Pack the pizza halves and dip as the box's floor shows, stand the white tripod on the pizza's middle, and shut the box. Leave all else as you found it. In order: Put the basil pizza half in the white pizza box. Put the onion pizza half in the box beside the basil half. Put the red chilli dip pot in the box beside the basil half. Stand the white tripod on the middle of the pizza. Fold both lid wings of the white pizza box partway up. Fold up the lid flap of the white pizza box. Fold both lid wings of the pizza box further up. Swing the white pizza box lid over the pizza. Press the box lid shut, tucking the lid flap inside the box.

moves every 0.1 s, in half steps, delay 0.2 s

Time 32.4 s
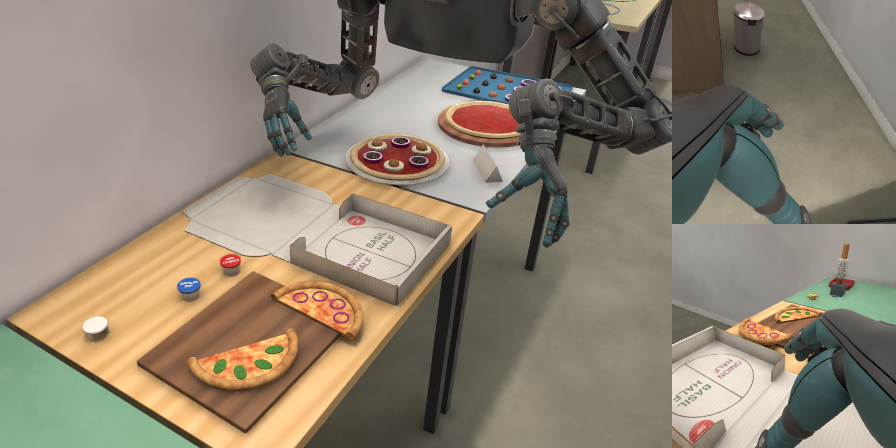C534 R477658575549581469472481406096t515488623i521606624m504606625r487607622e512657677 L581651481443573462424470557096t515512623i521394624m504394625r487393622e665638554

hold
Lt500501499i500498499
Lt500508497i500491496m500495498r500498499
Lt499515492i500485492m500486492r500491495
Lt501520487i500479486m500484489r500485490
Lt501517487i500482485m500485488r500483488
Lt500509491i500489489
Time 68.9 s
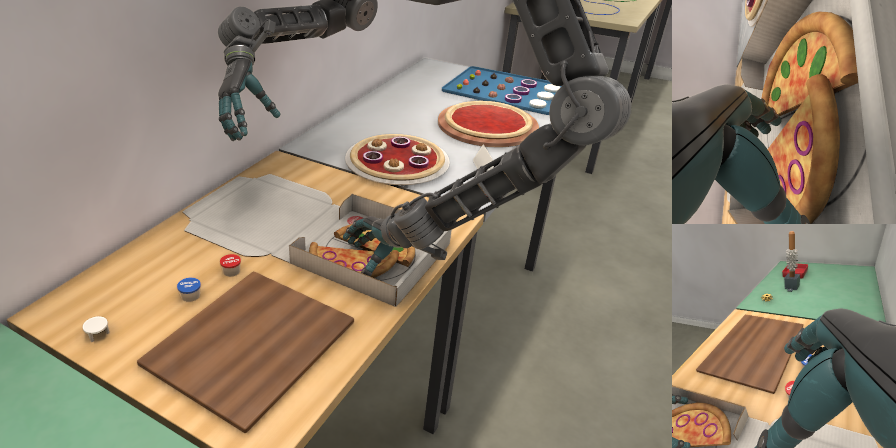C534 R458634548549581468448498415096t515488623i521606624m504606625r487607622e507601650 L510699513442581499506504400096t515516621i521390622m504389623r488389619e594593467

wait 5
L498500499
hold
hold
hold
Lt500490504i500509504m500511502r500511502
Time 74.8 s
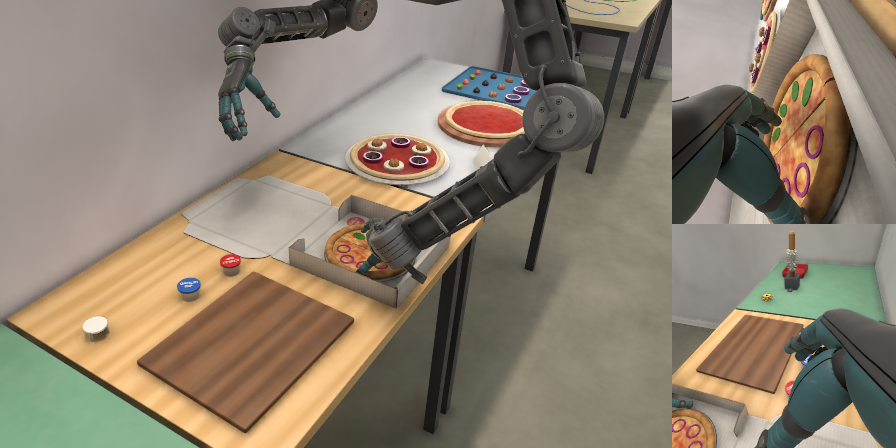C534 R458634548549581468448498415096t515488623i521606624m504606625r487607622e507601650 L514697515451580534465518408096t515517621i521390622m504390623r488390620e584595464

hold
hold
L502476501
L499448504
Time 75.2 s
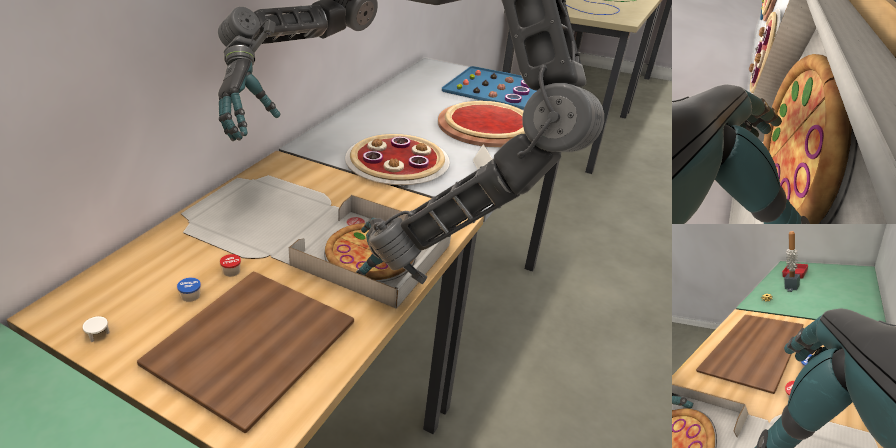C534 R458634548549581468448498415096t515488623i521606624m504606625r487607622e507601650 L514697515451580534466518408096t515516621i521390622m504389623r488389620e584595464

L496422509
L483414513500496500500
L450436508497490500500
L415470495494484501500
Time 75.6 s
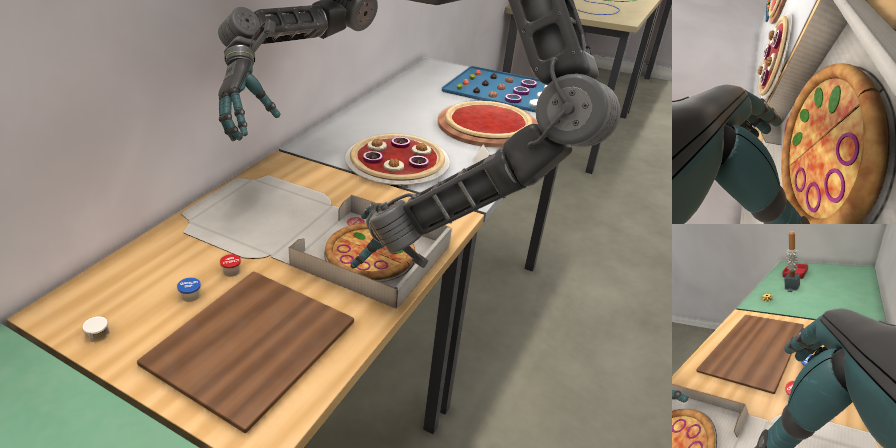C534 R458634548549581468448498415096t515488623i521606624m504606625r487607622e507601650 L513684517451581533466517407096t515516621i521390622m504389623r488389620e588588458

L391492487493482502500
L389496486494482501500
L393498484493482500500
L390496484493482500500
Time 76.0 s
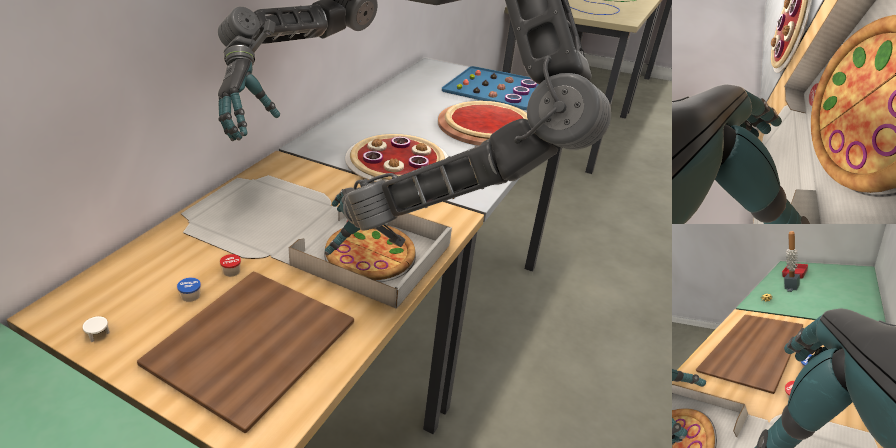C534 R458634548549581468448498415096t515488623i521606624m504606625r487607622e507601650 L494680515447582524477513404096t515516621i521390622m504389623r488389620e580591458

L389496486492480501500
L392498485492480501500
L393498486493482500500
L392498485493482500500
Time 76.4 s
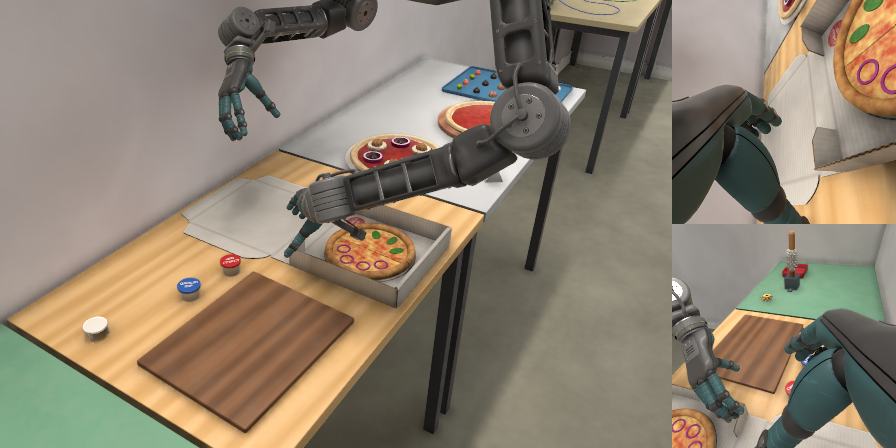C534 R458634548549581468448498415096t515488623i521606624m504606625r487607622e507601650 L472679511445582512490508401096t515516621i521390622m504389623r488389620e567595460

L390498484493482502500
L397502484493482502500
L424514489494486501500
L452526495496490499500
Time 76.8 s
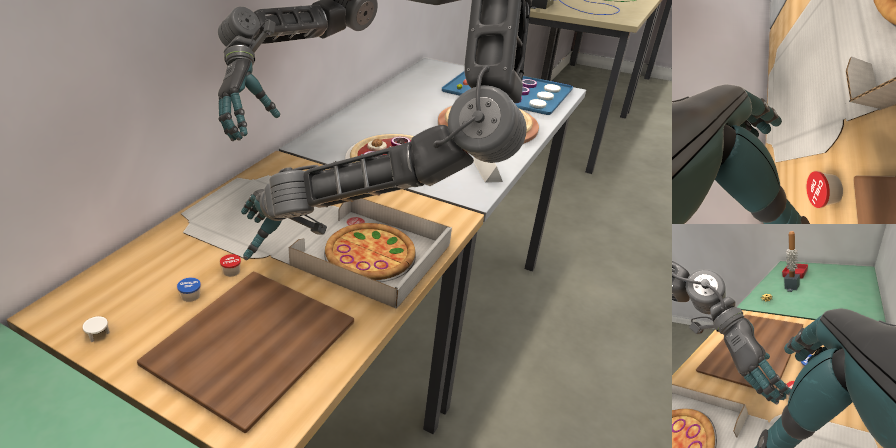C534 R458634548549581468448498415096t515488623i521606624m504606625r487607622e507601650 L450679508443582502502504400096t515516621i521390622m504389623r488389620e552597464

L480524497
hold
hold
hold
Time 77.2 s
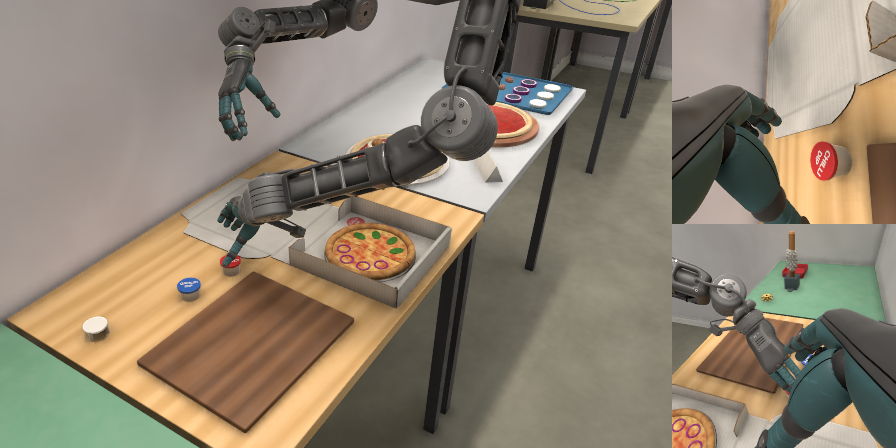C534 R458634548549581468448498415096t515488623i521606624m504606625r487607622e507601650 L444683507444583498506502400096t515516621i521390622m504389623r488389620e546599467

hold
Lm500501500
Lt500499501i498501501m500515501r500508502
Lt500498501i496503501m500547489r500538498
Lt500496502i495504502m501561466r501566473
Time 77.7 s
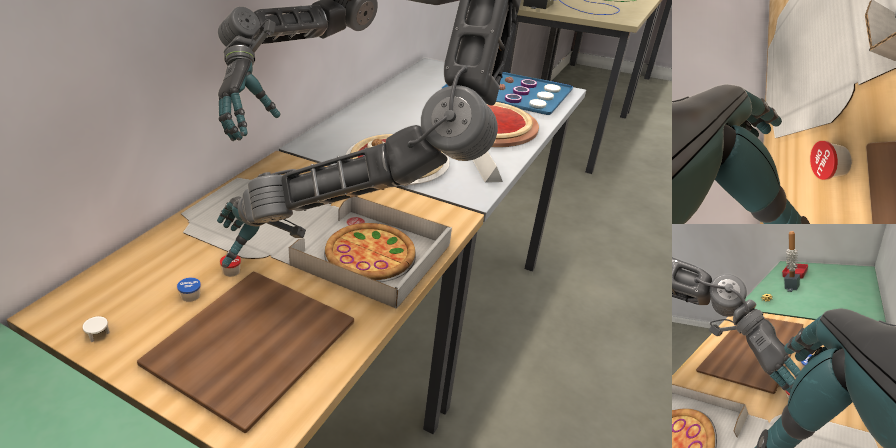C534 R458634548549581468448498415096t515488623i521606624m504606625r487607622e507601650 L444683507444583498506502400096t515516621i521390622m504393623r488391620e546599467

Li496504501m502545456r502557452
Lm502520466r501530451
Lm501505485
Lm500502493r501501490
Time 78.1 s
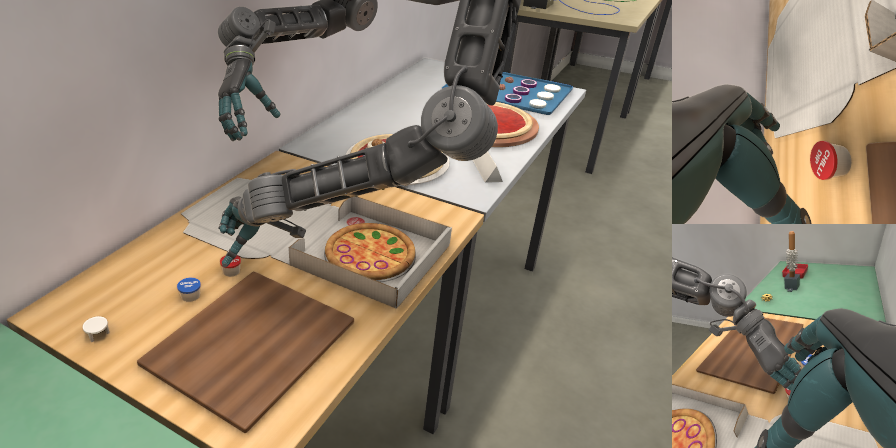C534 R458634548549581468448498415096t515488623i521606624m504606625r487607622e507601650 L444683507444583498506502400074t515513623i516394623m505453586r489458584e546599467

Lm500501496r501500497
hold
hold
hold
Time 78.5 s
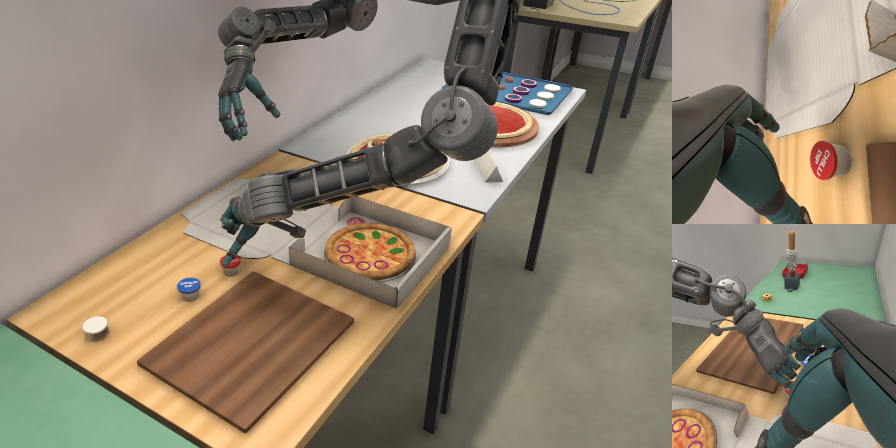C534 R458634548549581468448498415096t515488623i521606624m504606625r487607622e507601650 L444683507444583498506502400072t515512623i515395624m506456575r490460566e546599467

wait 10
L497520510t500490502i500517502
L494540518t500488502i500518502
L495556521t500487501i500515501
L496556512t500490500i500504500
L499550504t500491500i500503500
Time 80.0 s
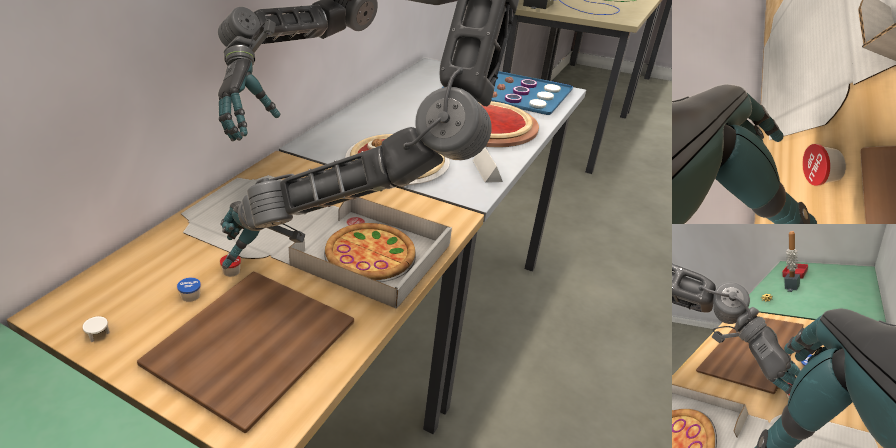C534 R458634548549581469448498415096t515488623i521606624m504606625r487607622e507601650 L443689510444583498506502400051t515501625i515412626m506457574r490460566e543601472

L500540503t500499500i500505500m500500499r500500499
L502524501t500498500i500501500m500500499r500499500
Li500502500
Lt500493500i500505500m500500498r500500498
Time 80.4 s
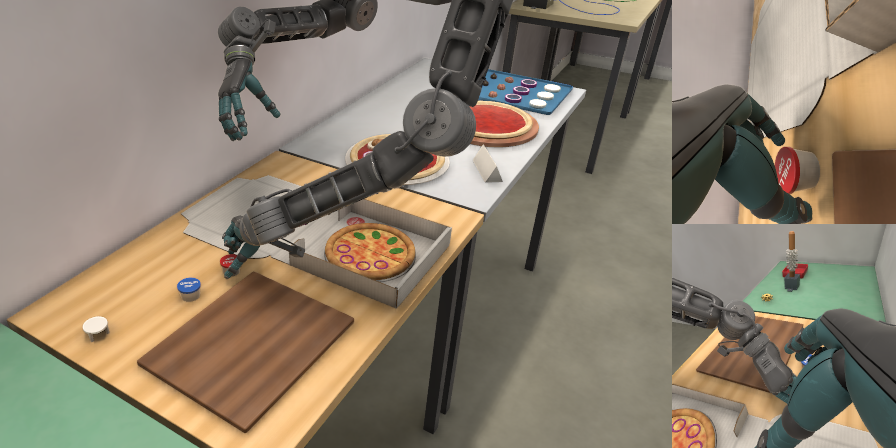C534 R458634548549581468448498415096t515488623i521606624m504606625r487607622e507601650 L443698511444583498506502400043t515495625i515416626m506457574r490460566e540604479

Lt500501500i500501500m500500501r500501500
Lt500497500i500503500m501500500r500500499
Lt500492500i500510500m500500502r500500501
Li500512500m500500501
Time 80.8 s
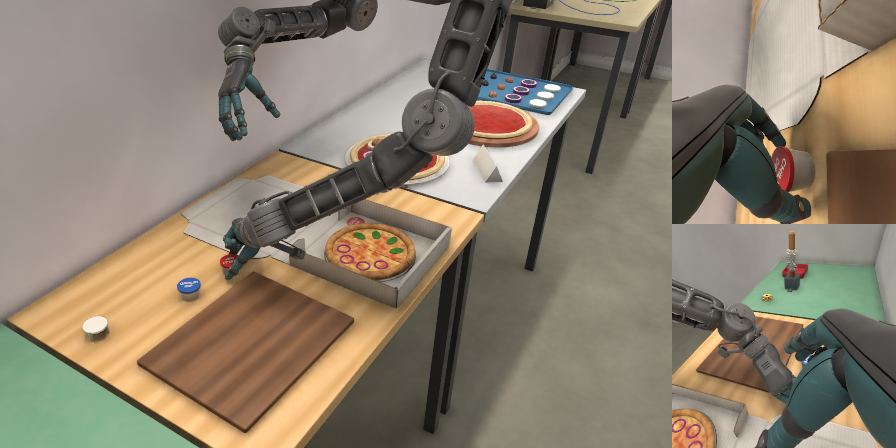C534 R458634548549581468448498415096t515488623i521606624m504606625r487607622e507601650 L443698511444583498506502400040t515492625i515418626m506457574r490460565e540604479

Lt500491500i500512500
Lt500490500i500509500
Lt500490500
Lt500498499i500505499m500500499
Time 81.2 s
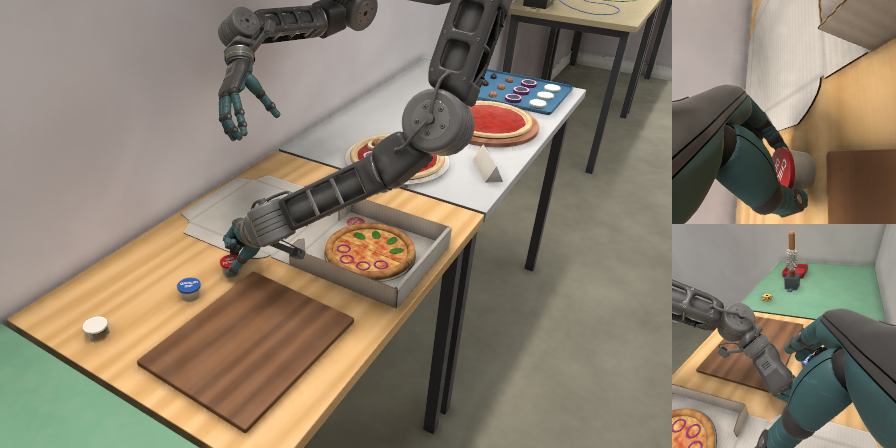C534 R458634548549581468448498415096t515488623i521606624m504606625r487607622e507601650 L443698511444583498506502400024t515483625i515430626m506457574r490460566e540604479

Lt500495498i501509497m500500497r500500497
hold
Lt501489498i501511498m500500497r500500497
Li501509499m500500497r500500497
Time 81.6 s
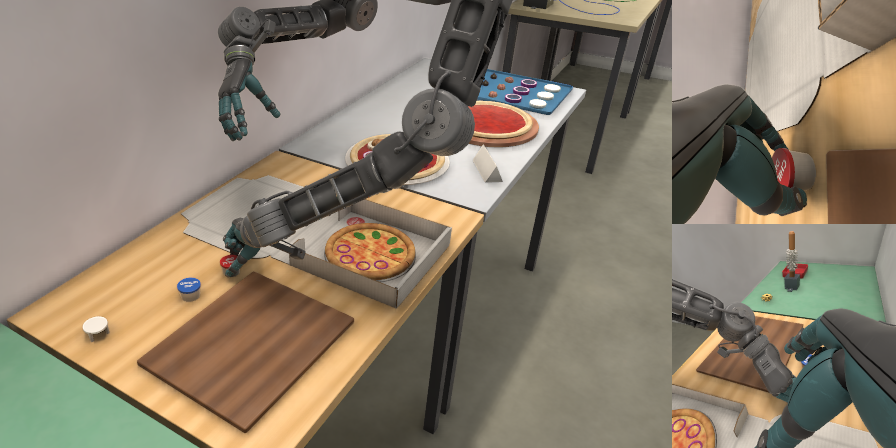C534 R458634548549581468448498415096t515488623i521606624m504606625r487607622e507601650 L443698510444583498506502400023t515483624i515433625m506457572r490460564e540604479

hold
Li501510498m500500497r500500497
hold
L500496500t500490499m500500497r500499498
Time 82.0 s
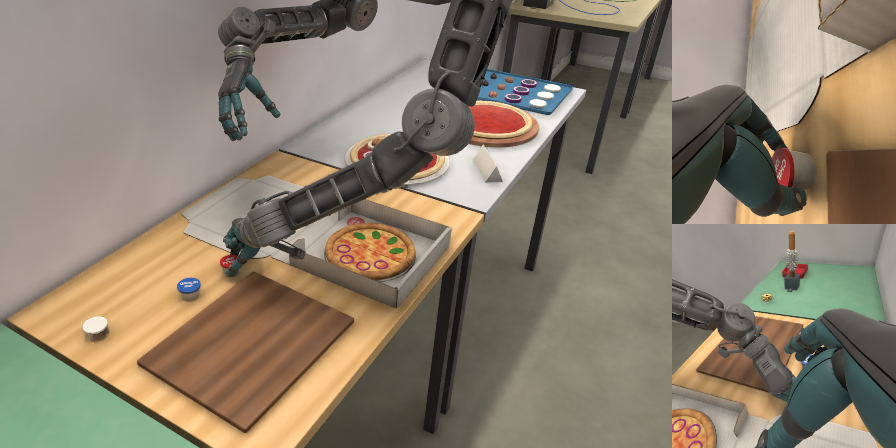C534 R458634548549581468448498415096t515488623i521606624m504606625r487607622e507601650 L443698510444583498506502400022t515482624i515433626m507456568r490460560e540604479

L498472499
L500442500
L511416505500508500500m500499498r500499499
L528410516500516500500
L546434529500528500500
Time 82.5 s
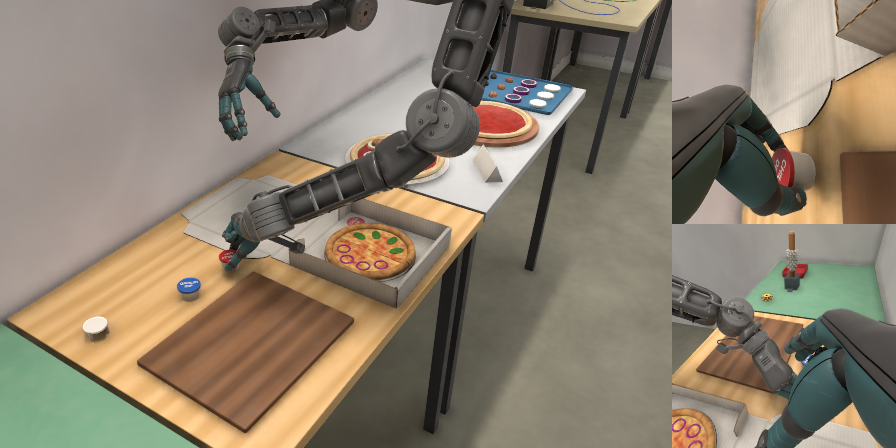C534 R458634548549581468448498415096t515488623i521606624m504606625r487607622e507601650 L443690511444583498506502400022t515482625i515433626m507456566r490459559e544601471

L562466538500536500500
L568492542502542501500
L570498544502542501500
L567500544501542498500
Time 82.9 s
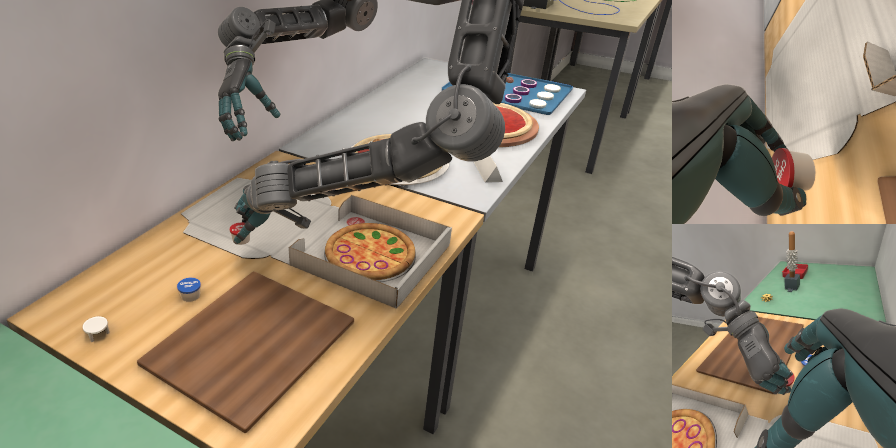C534 R458634548549581468448498415096t515488623i521606624m504606625r487607622e507601650 L453679517444583509486501401023t515482625i515433626m507455564r490458558e550597464

L567500544501542498500
L568502542500542500500
L568502542500540500500
L567500544500540500500
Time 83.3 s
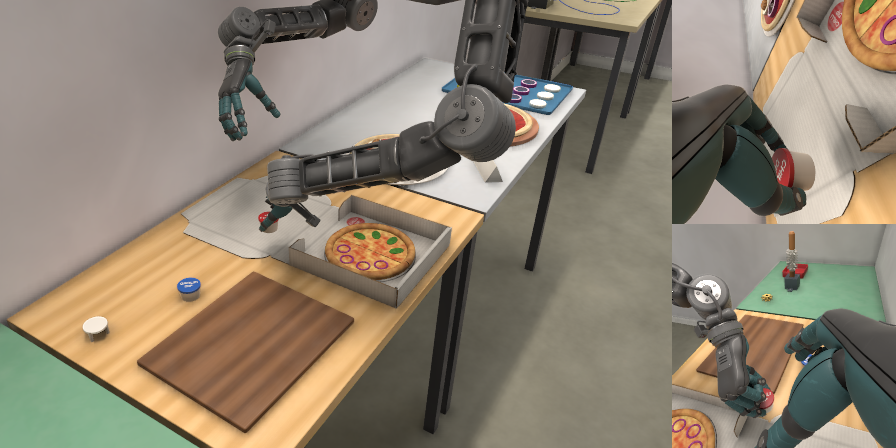C534 R458634548549581468448498415096t515488623i521606624m504606625r487607622e507601650 L467679526449582525458502409023t515482625i515433626m507455564r490458558e552597463

L567500544501542498500
L567500544500542500500
L567500544498542499500
L566500546498540499500
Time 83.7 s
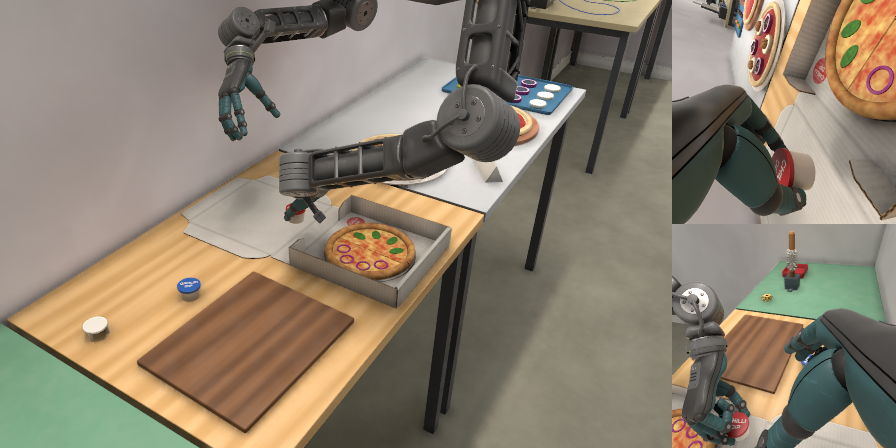C534 R458634548549581468448498415096t515488623i521606624m504606625r487607622e507601650 L481679535458582538435502424023t515482625i515433626m507455564r490458558e552597463

L566500546501540498500
L566500546501542498500
L567500544500542500500
L564500544500542500500
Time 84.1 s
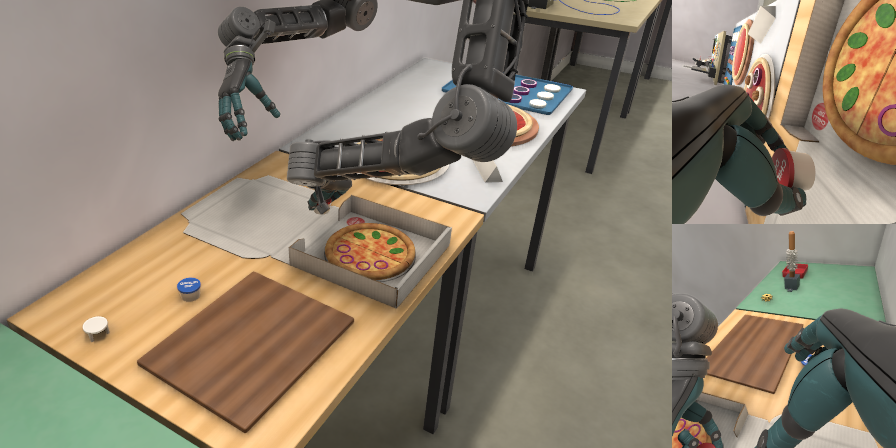C534 R458634548549581468448498415096t515488623i521606624m504606625r487607622e507601650 L495679545470582548416502445023t515482625i515433626m507455564r490458558e550597464

L564504542500538500500
L551514535498530499500
L535524526498522499500
L518520513
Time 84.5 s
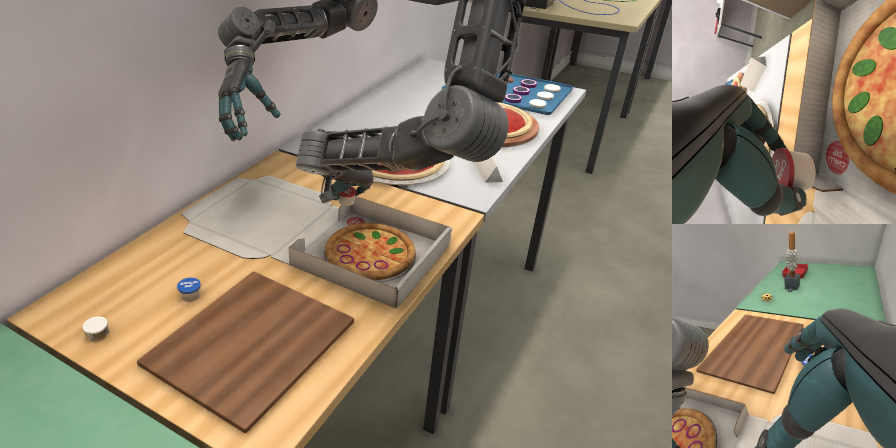C534 R458634548549581468448498415096t515488623i521606624m504606625r487607622e507601650 L508679553484582555405501470023t515482625i515433626m507455564r490458558e547599467

L505508504501504498500
hold
hold
hold
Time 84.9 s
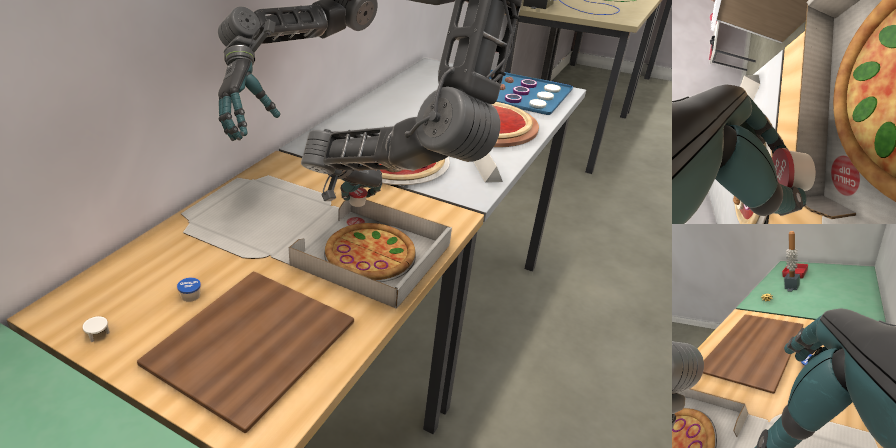C534 R458634548549581468448498415096t515488623i521606624m504606625r487607622e507601650 L512683556489583555403502477023t515482625i515433626m507455564r490458558e546600469

L498522506
L497544508
L499558509
L500556503499500502500
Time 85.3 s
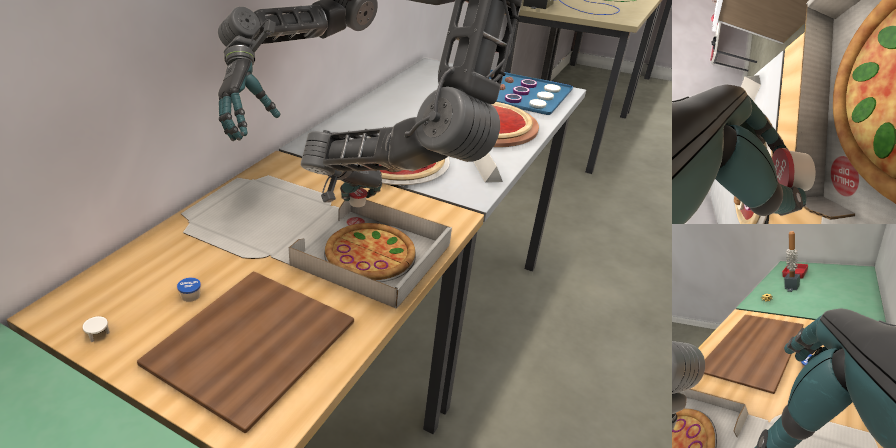C534 R458634548549581468448498415096t515488623i521606624m504606625r487607622e507601650 L512685556489583555403502477023t515482625i515433626m507455564r490458558e545601472

L501544498
L500530500
L498514499
hold
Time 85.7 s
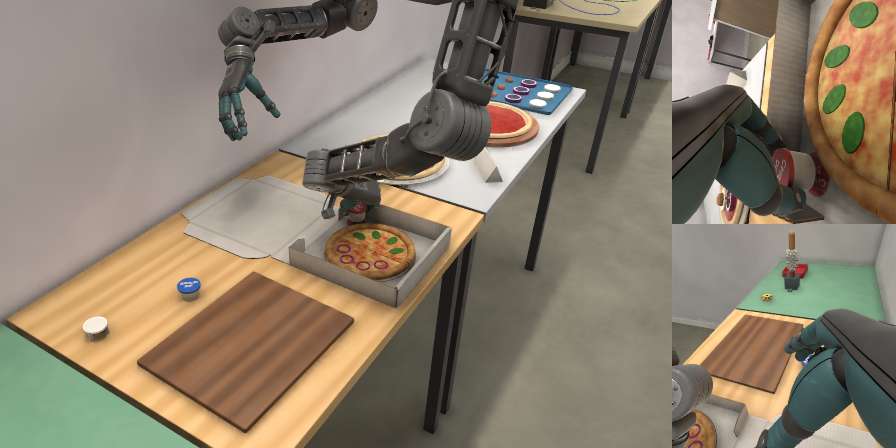C534 R458634548549581468448498415096t515488623i521606624m504606625r487607622e507601650 L512695557489583555403502477023t515482625i515433626m507455564r490458558e544604477

L501500498
hold
hold
Lt500495500i501505499
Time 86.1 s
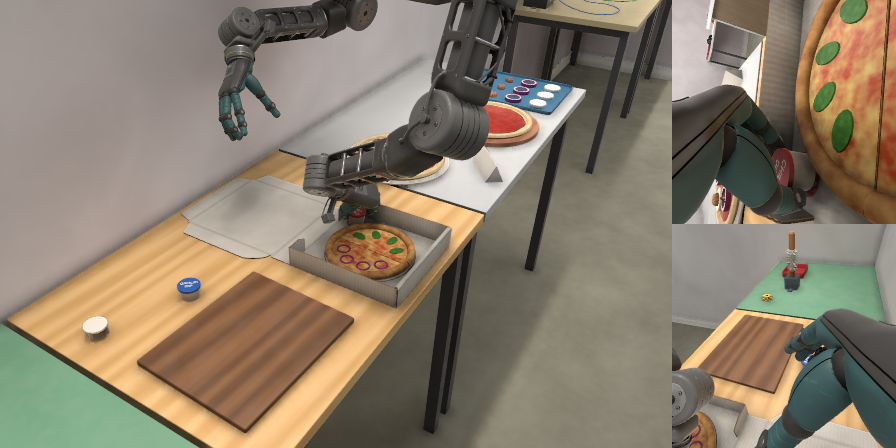C534 R458634548549581468448498415096t515488623i521606624m504606625r487607622e507601650 L512696557488583555403501477023t515482625i515433626m507455564r490458558e544604477

Lt501500500i500501500
Lt500502500i500498500
Lt500504500i500496500
Lt500508499i500486499m500500502r500501502
Lt500506499i500488499m500501505r500501505
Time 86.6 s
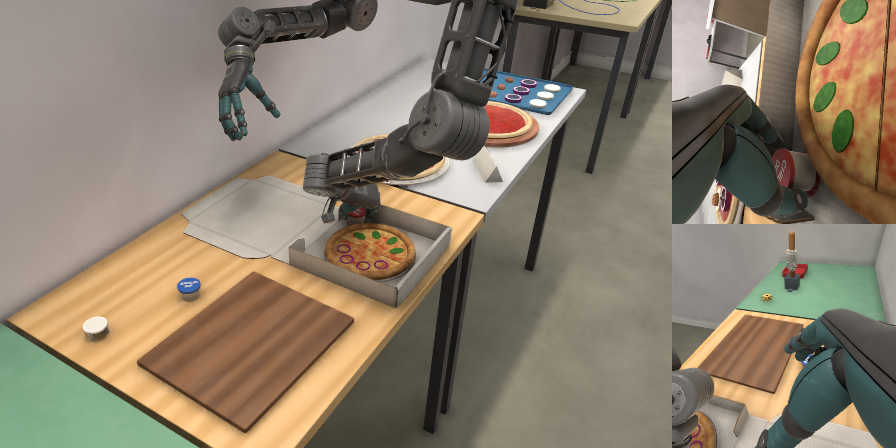C534 R458634548549581468448498415096t515488623i521606624m504606625r487607622e507601650 L512696557488583555403501477027t515485625i515430626m507455564r490458558e544604477

Lt500501500i500493500m500500506r500501506
Lt500496500i500499500m500500506r500501505
Lm500500505r500501503
Lt500497500r500500502
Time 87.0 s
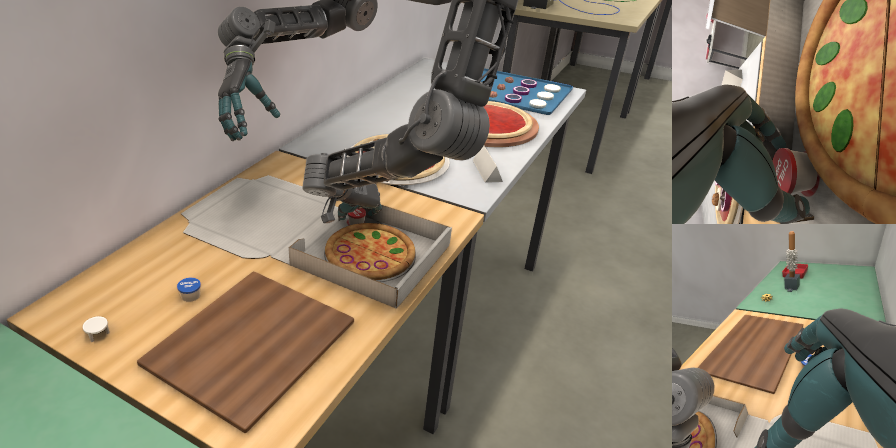C534 R458634548549581468448498415096t515488623i521606624m504606625r487607622e507601650 L511696557488583555403501477036t515489624i515421626m507456570r490459563e544604477

hold
hold
L501472498t500507500i501491500
L500442493500498500500i501489499
L500418473500492500500i500489499
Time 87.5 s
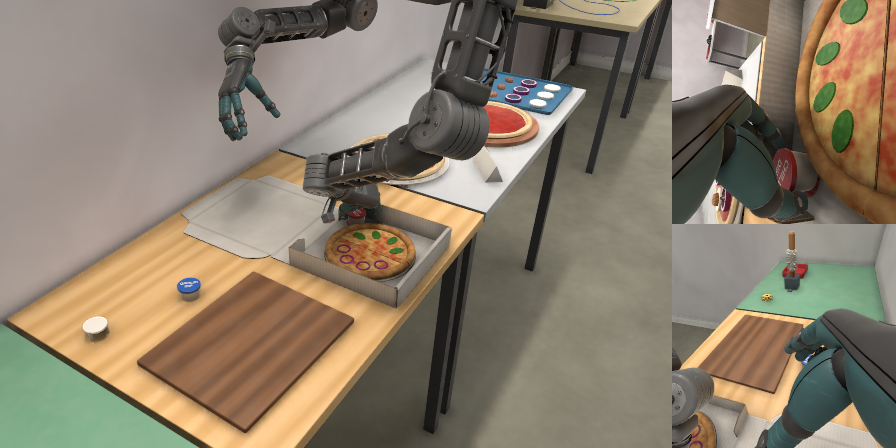C534 R458634548549581468448498415096t515488623i521606624m504606625r487607622e507601650 L512696557488583555403501477032t515486624i515421626m507456574r490460566e544603476

L500420453500484500500t500503500i500493499
L497444436500474500500i499500500
L493476428502464501500i500503501
L492496427503458500500i500504501
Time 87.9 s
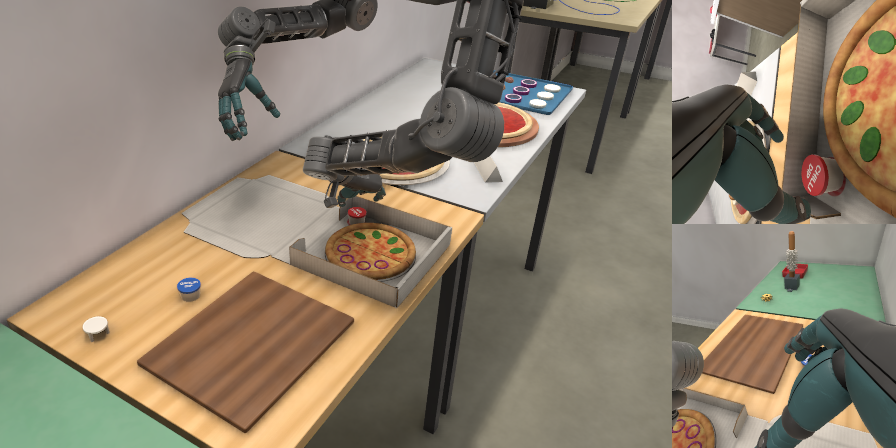C534 R458634548549581468448498415096t515488623i521606624m504606625r487607622e507601650 L512681550484583554404501470045t515493624i515409625m507456574r490459566e551597464

L492500427503458500500
L490500426500458500500
L489500427500458500500
L492500427500458500500
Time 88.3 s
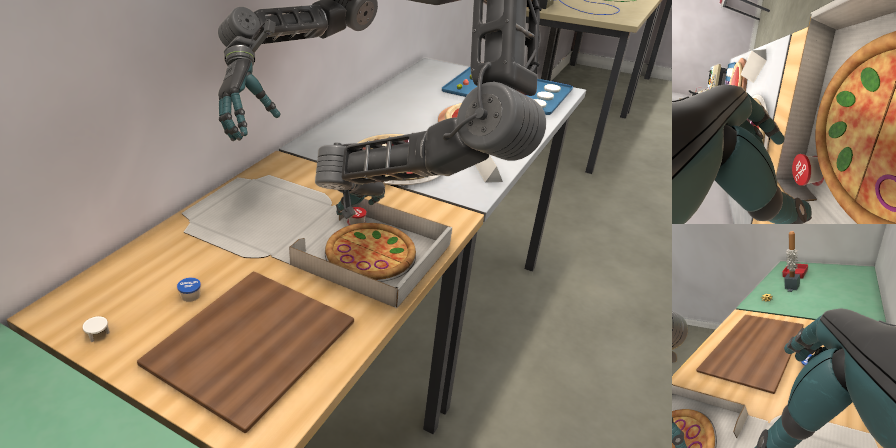C534 R458634548549581468448498415096t515488623i521606624m504606625r487607622e507601650 L510680537472582549414502448044t515493624i515413626m507456574r490459566e560593458

L490500426500460500500
L490500426500460500500
L489500427500458500500
L489498430500458500500
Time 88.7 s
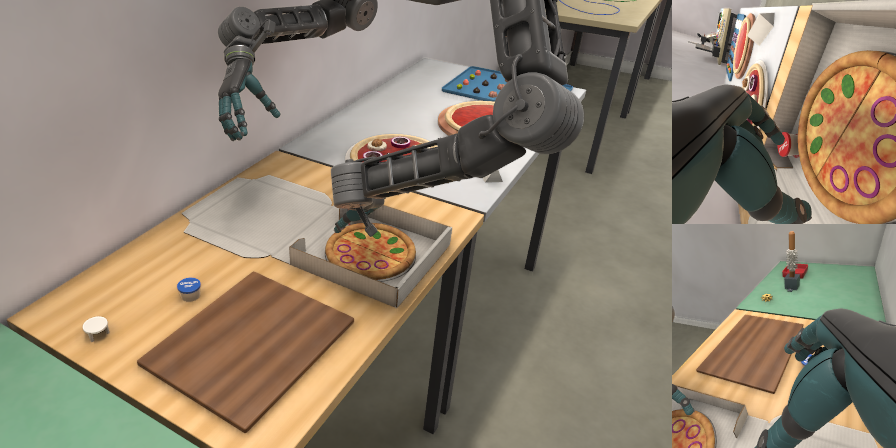C534 R458634548549581468448498415096t515488623i521606624m504606625r487607622e507601650 L507680522460583539433502426043t515493624i515413626m507456574r490459566e571588453

L489498430499458502500
L488500429499458502500
L490500429500458500500
L489500427500458500500
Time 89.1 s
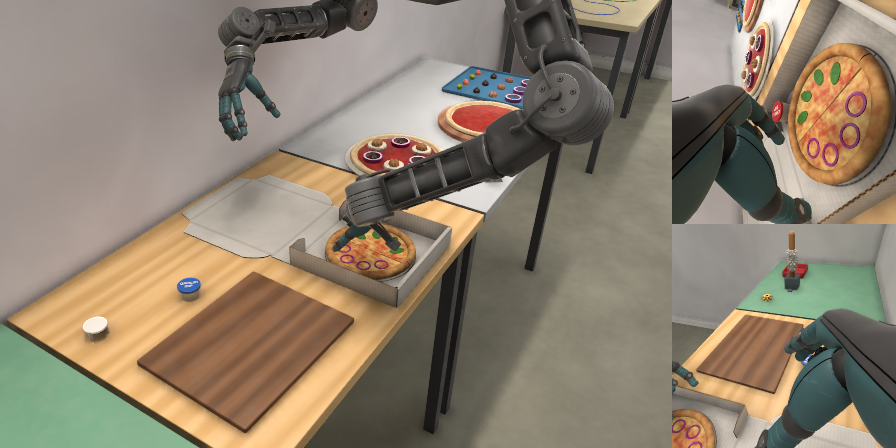C534 R458634548549581468448498415096t515488623i521606624m504606625r487607622e507601650 L504679508450583526456502410043t515493624i515413626m507456574r490459566e580583450

L488498429500460500500
L488500429500460503500
L488500429500458503500
L489500430500458500500
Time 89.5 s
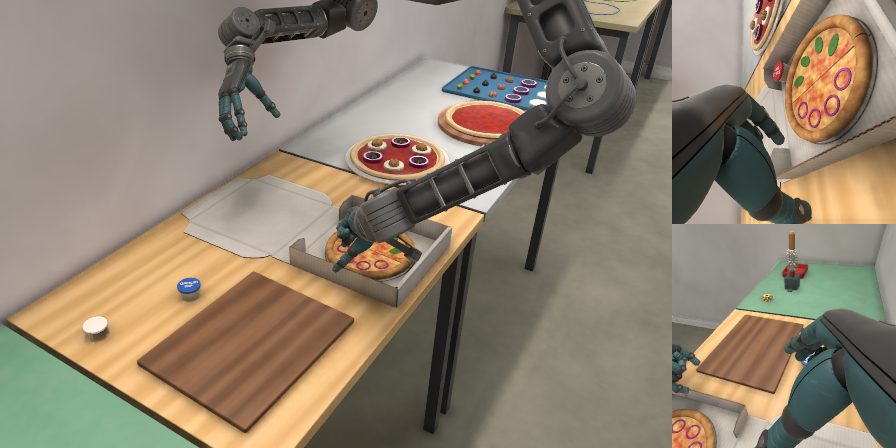C534 R458634548549581468448498415096t515488623i521606624m504606625r487607622e507601650 L501679491445583509487502401043t515493624i515413626m507456574r490459566e587579450

L486498431500458500500
L485498429500458500500
L485500429500458500500
L488500429500458500500
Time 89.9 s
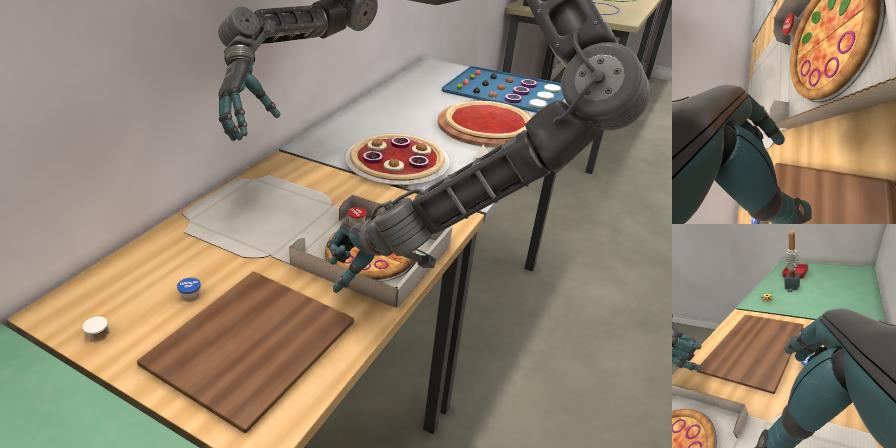C534 R458634548549581468448498415096t515488623i521606624m504606625r487607622e507601650 L498679476444583493516502401043t515493624i515413626m507456574r490459566e591577450

L486498428499460502500
L488498429499460502500
L485498429500458500500
L485500429500458500500
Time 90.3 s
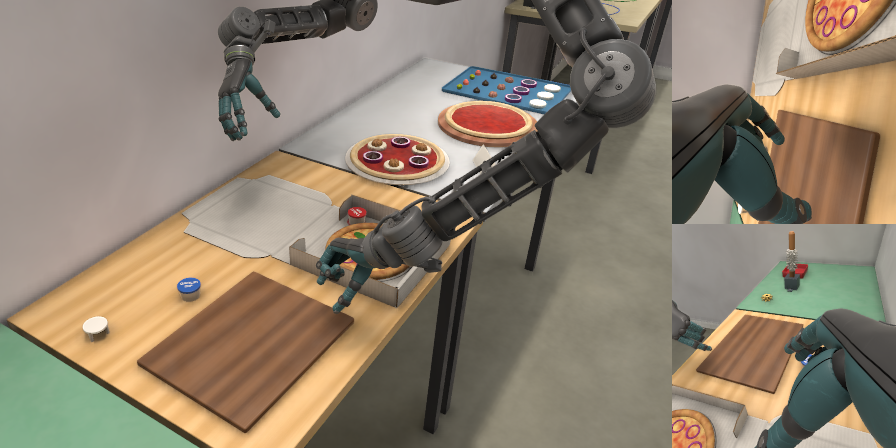C534 R458634548549581468448498415096t515488623i521606624m504606625r487607622e507601650 L496679461449583477543502410043t515493624i515413626m507456574r490459566e593576451

L483498428500458500500
L485500429498458499500
L485498429497458500500
L483498428499458502500
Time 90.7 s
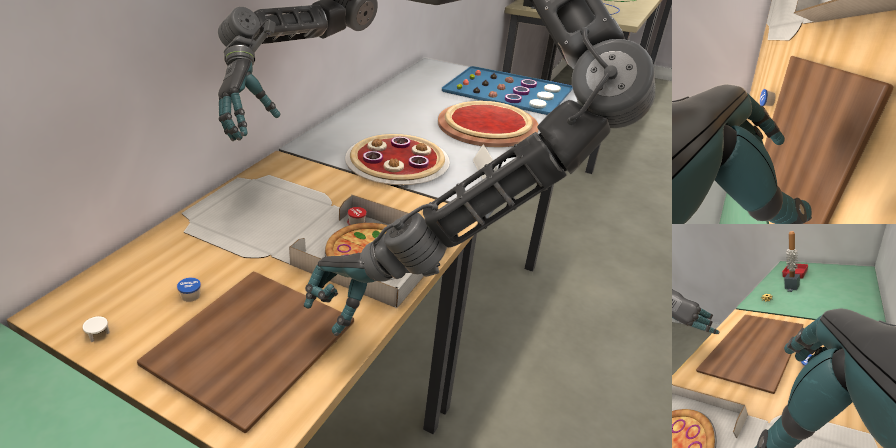C534 R458634548549581468448498415096t515488623i521606624m504606625r487607622e507601650 L493679446458583464567502426043t515493624i515413626m507456574r490459566e592576450

L483500428500458500500
L482498427500458500500
L483498425500460500500
L485500429500460500500
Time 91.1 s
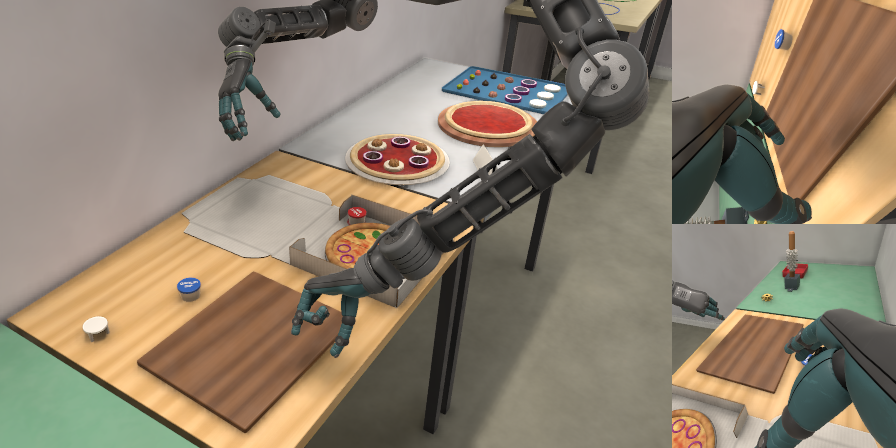C534 R458634548549581468448498415096t515488623i521606624m504606625r487607622e507601650 L490679431470583453586502449043t515493624i515413626m507456574r490459566e588576448

L483500428500458500500
L482498427500458500500
L483498425498458499500
L484500427498458499500
